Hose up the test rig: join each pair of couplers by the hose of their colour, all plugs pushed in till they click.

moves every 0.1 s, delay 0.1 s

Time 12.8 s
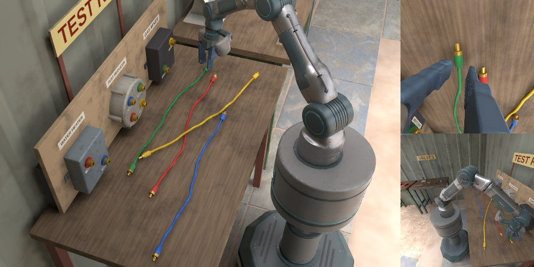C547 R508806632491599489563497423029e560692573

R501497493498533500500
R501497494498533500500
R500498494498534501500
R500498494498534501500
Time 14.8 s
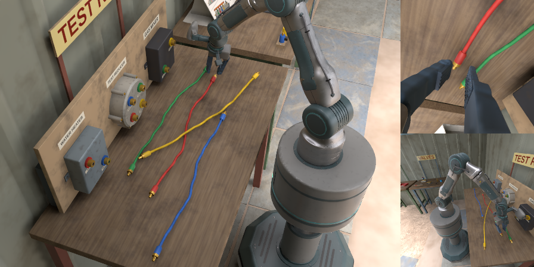C547 R509803622488597523403483518029e564677554

R502503493501515501500
R501503492501509500500
R501502495500504500500
hold
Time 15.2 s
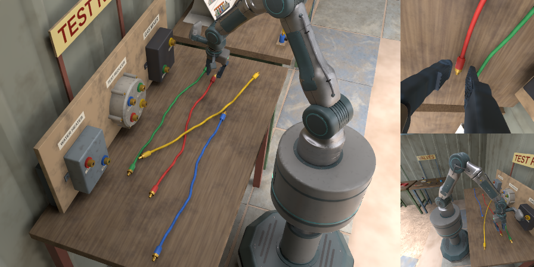C547 R509804619491596525407483533029e563677553

hold
hold
R501507500
R501515501
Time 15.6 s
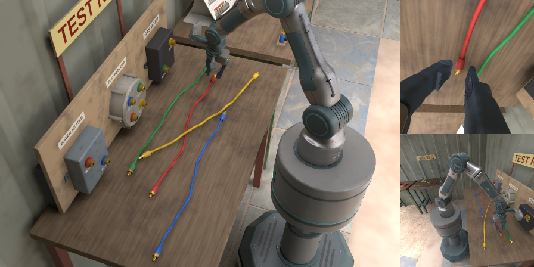C547 R509805620491596525407482533029e563677553

R500520502500501500500
R499519502
R500516501
R500512501
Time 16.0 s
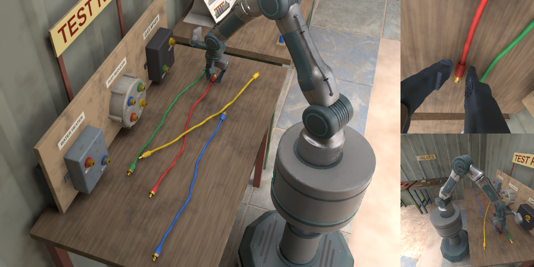C547 R509812621491596525407483534029e560681557

R501509500
R500507500
hold
R500504499501500500471
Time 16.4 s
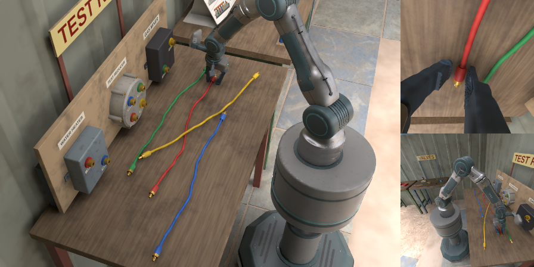C547 R509814621491596525407483534029e559682558

hold
hold
hold
hold
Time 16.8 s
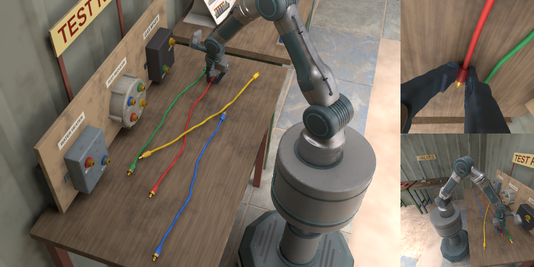C547 R509815621492596525407483534016e558682558

hold
hold
hold
R498493497
R496481493500499500500
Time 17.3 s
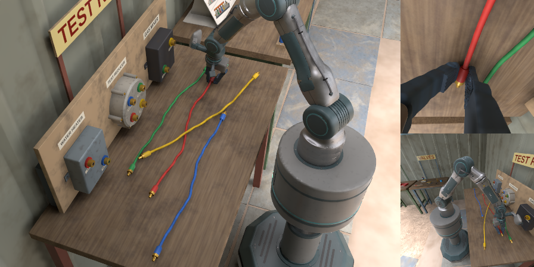C547 R509814621491596526407483534016e559682557

R490466481500495500500
R484459468500489500500
R478463458500480499500
R475472453499473499500
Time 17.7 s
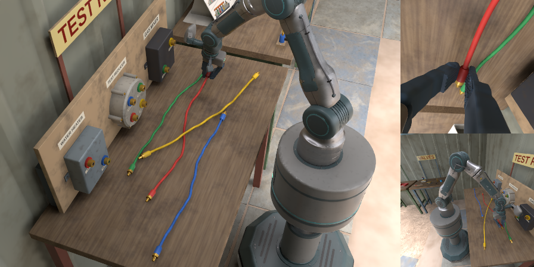C547 R502799609488596525403483518016e563674546

R473480451499470499500
R473486450499469499500
R473491449500469499500
R472494448500468499500
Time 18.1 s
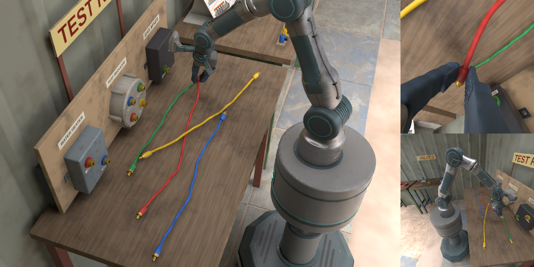C547 R491792589481596518404486475016e565670536

R472497448500468499500
R472499448499469499500
R472502448499469499500
R472504448500469499500
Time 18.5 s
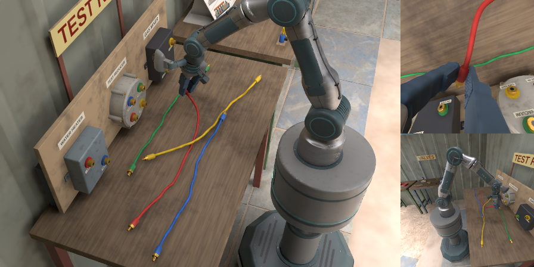C547 R479791567477597509425488435016e562669530

R471506449500469500500
R471507450500469500500
R471509452500472500500
R470510455500478500500
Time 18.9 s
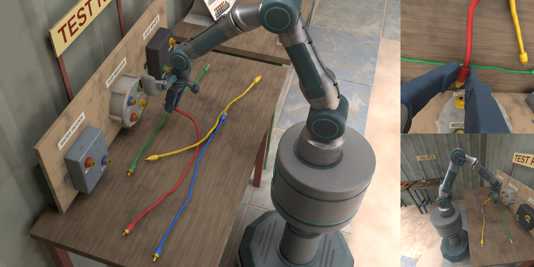C547 R466793547476597500460490409015e555672525

R471510463500487501500
R474508474499494501500
R480505487
R486503497
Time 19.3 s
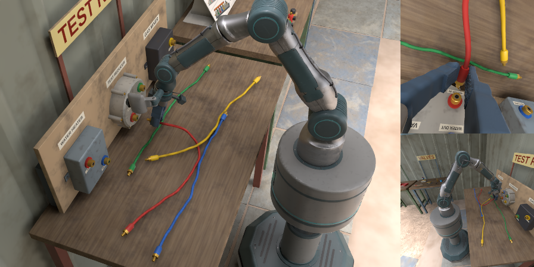C547 R455796535476597497472490405015e546677522

R493501501
R498500501
hold
R501500500
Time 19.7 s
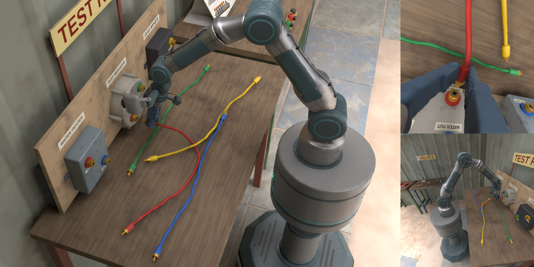C547 R453796535476597496472489405015e545678522

hold
hold
hold
R501500501
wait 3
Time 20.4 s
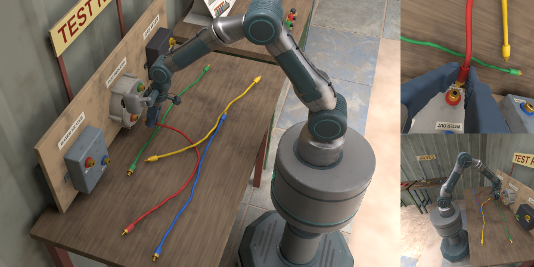C547 R453796535476597496472489405015e545678522

R498500501
R495499503500500499500
R493499503
R493500503
R493500503
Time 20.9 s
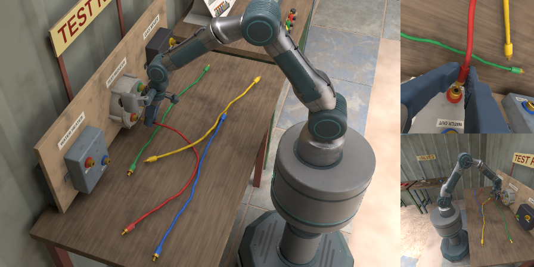C547 R450796536477597496471490405015e543680523

R493500503
R494500503
R495500502
hold
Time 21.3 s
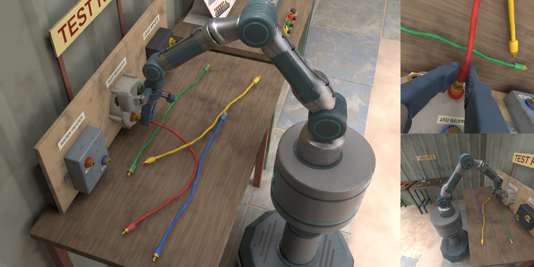C547 R447796537477597496472490405015e541681523

R498500501
hold
hold
R494500503
R490500505
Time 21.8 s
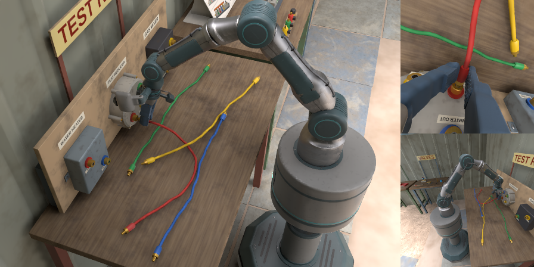C547 R447796537477597496471490405015e540682524

R487500506
R487500506
R485499506
R485499506
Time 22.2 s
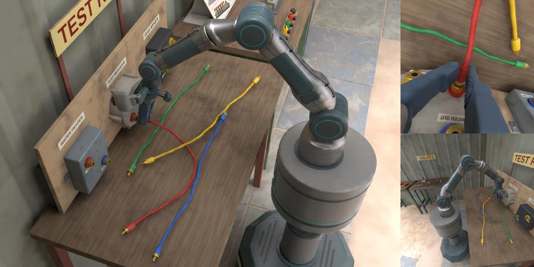C547 R446796538479598496471490405015e538684524

R490499504
R496500502
R499500501
R501499501
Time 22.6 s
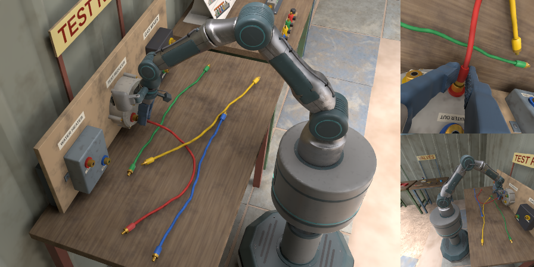C547 R445796538478597496471490405015e539683524

hold
hold
R502499500500500500500
hold
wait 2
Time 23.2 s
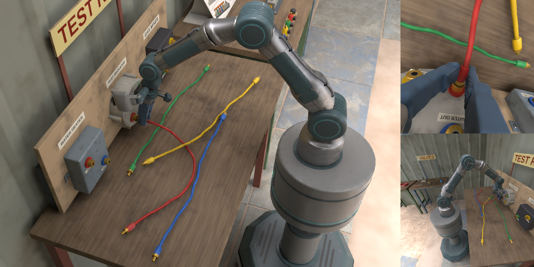C547 R445796538477597496471490405015e539682524

R502500500
hold
hold
hold
R502500500500500500510
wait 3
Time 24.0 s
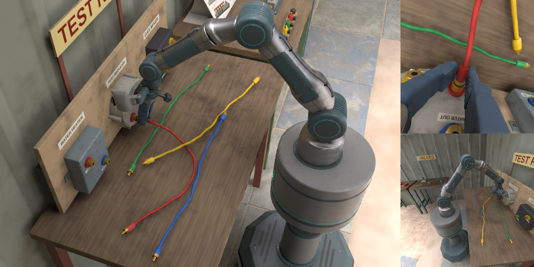C547 R446796538477597496471490405025e540682524

hold
R502501499
R503501497500501498500
R508503495499501495500
R514505493497502492500
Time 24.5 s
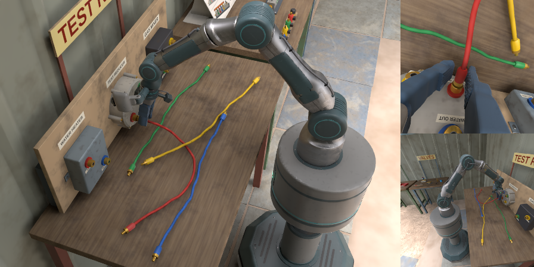C547 R447796537481598496470490405025e539683523

R517506493496502490500
R516505494497502491500
R512504498498501494500
R508502503
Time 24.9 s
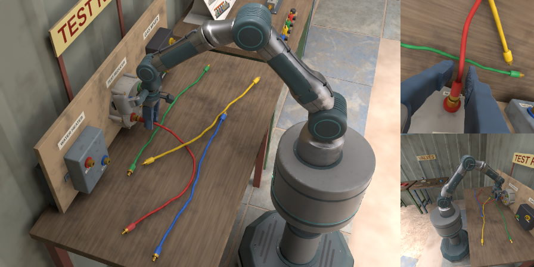C547 R453798535492599492467490406025e538684524

R504501505
hold
hold
R501500501500500500481
hold
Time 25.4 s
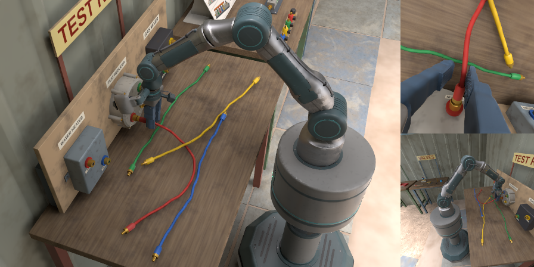C547 R454799536493599492466490406025e538684524

hold
hold
hold
hold
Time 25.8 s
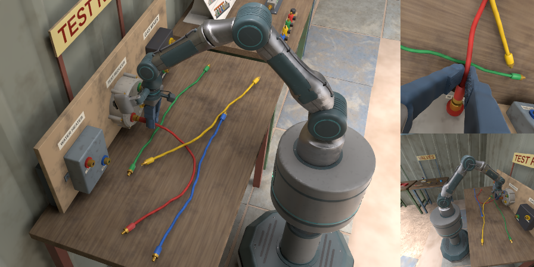C547 R454798536493599492467490406008e538684524

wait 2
R497501501
R492500503
R489500504
R486500505
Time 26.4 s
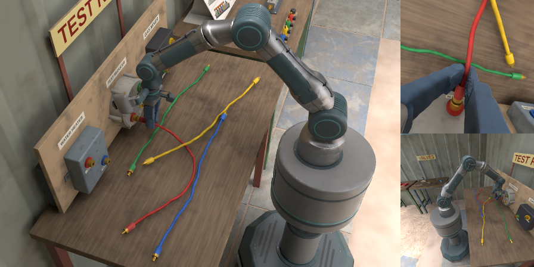C547 R453799536494599491466490406008e536686525

R485499506
R486498505
R495499502
R502500498
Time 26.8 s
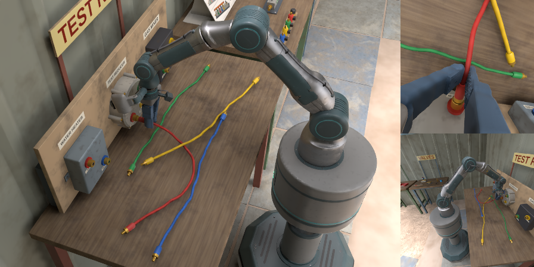C547 R452799537495599491466490407008e535686525

R504500498
R504500499
hold
hold
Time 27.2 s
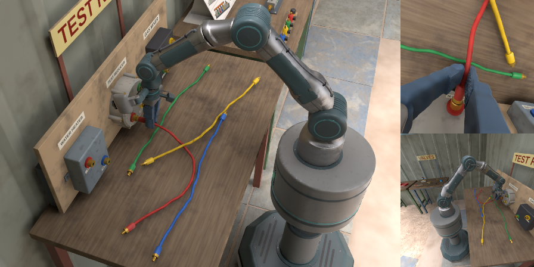C547 R453799536493599492466490406008e537684525

hold
hold
R502500499500500500521
hold
hold
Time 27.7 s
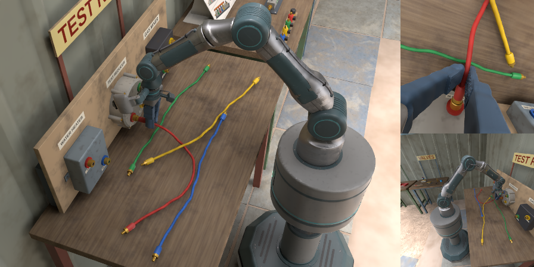C547 R453798536493599492467490406018e538684524

hold
R502499500
R506492496500499500500
R511484490500497501500
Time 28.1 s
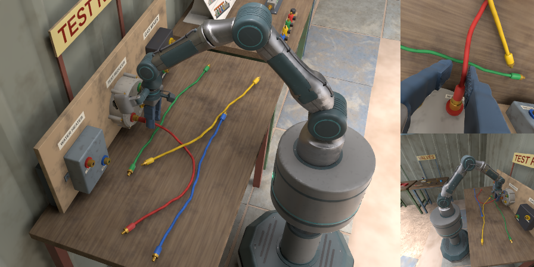C547 R454797535493599492467490406029e539683524

R514480481499488503500
R513483472499478505500
R507495466499472506500
R501507462498470506500
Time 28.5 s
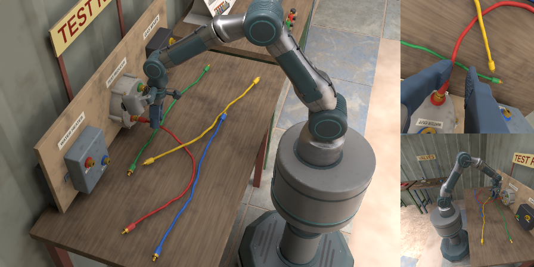C547 R459791525489599488494488401029e546677519

R497516463496470505500
R496520466496472505500
R496521472496476505500
R497520477496480503500
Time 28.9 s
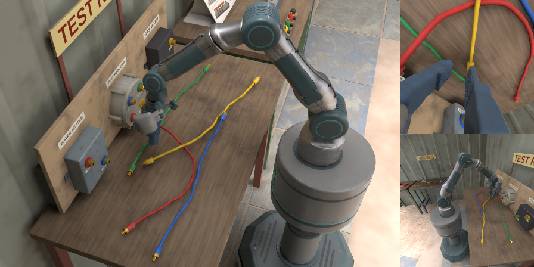C547 R457798510489597479535484408029e541680516

R498517485497487502500
R499515492
R500509497499499501500
hold
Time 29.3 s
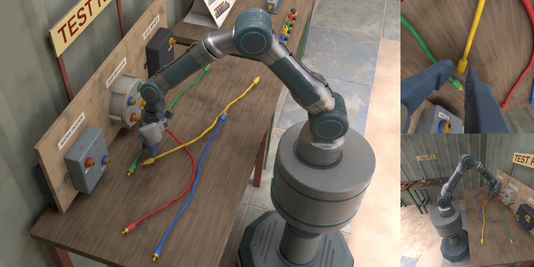C547 R456804506490596475546483413029e537683516

R501500501500500500500
hold
hold
R501506498502500497500
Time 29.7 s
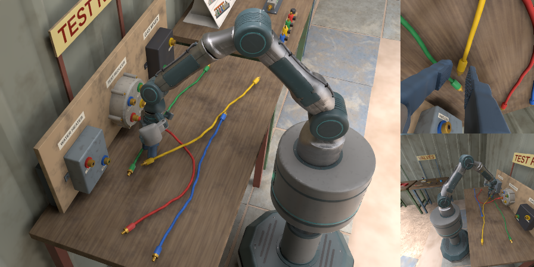C547 R456804506490596475546483413029e537683516

R501512496504500493500
R500516495504500492500
R501516497504500493500
R502514499502500496500
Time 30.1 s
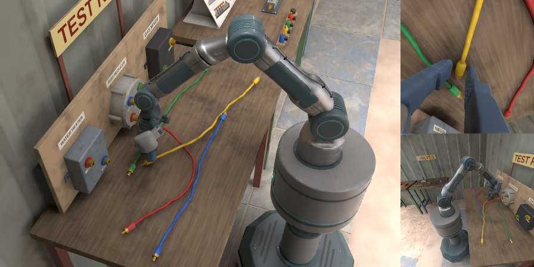C547 R456810504500598481545483412029e532688513

R502512499
R501508500500500500500
R501506500
hold
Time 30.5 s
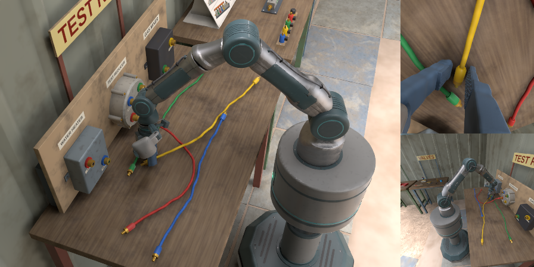C547 R456814504501598482544483412029e529691513

R501501500
hold
R501500500500500500471
hold
hold
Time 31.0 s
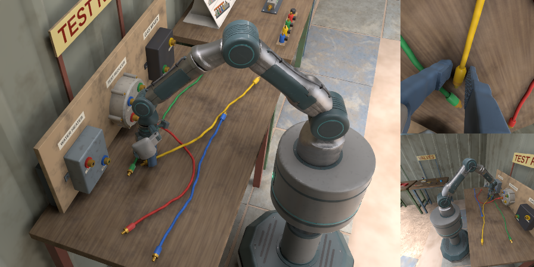C547 R456814503501598482544483412023e529691513

hold
hold
hold
hold
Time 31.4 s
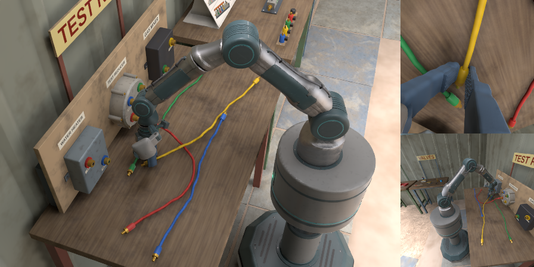C547 R456814503501598482544483412016e529691513

hold
R504490502
R509478505499501500500
R520467516498508501500
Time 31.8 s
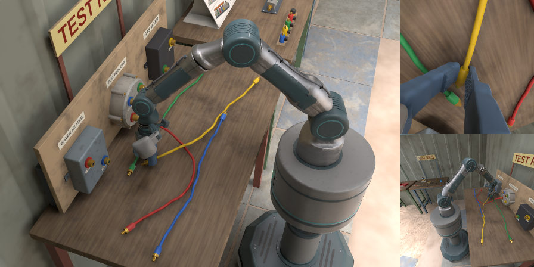C547 R457810504501598481544483412016e532688513

R529463528497516502500
R530463543496523503500
R525467552495528503500
R516473560495529504500
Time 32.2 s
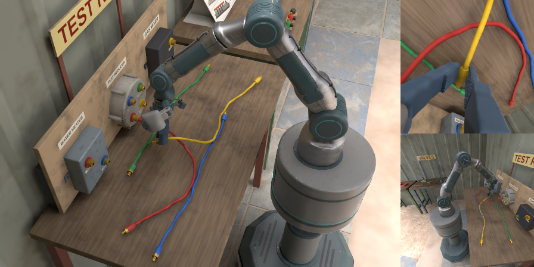C547 R468794521490597477515478404016e549675521

R507479563497529504500
R497491561498527504500
R488503555498524504500
R482514541499517504500
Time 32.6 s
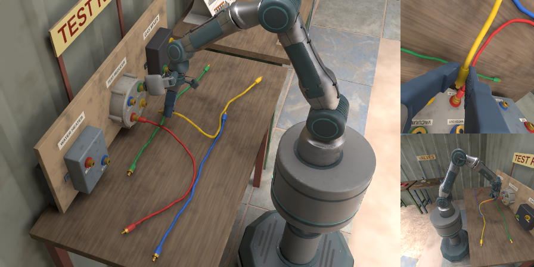C547 R467789546475594478478473406016e555673531

R480519527500509502500
R482516514501504501500
R487511506
R494505501
